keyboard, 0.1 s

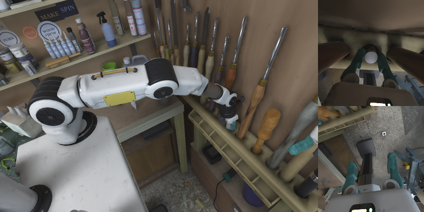R 230 316 134, 0 100 0, 45 0 -89, 72. L 229 656 504, 24 97 8, 31 0 -95, 27. Camera 748, -10 70 71, 99 15 0

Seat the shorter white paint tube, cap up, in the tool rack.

L> z17
